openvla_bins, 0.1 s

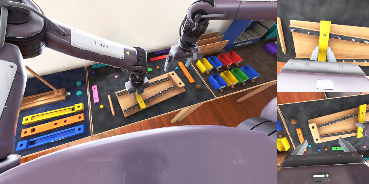R 198 -129 560, 0 50 87, -96 24 -14, 110. L -6 12 632, 0 49 87, 91 -36 21, 27. Base. Camera 1365, 0 -49 -87

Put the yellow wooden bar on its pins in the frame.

128 128 128 128 128 128 255 128 128 128 128 128 128 85 128 128 128
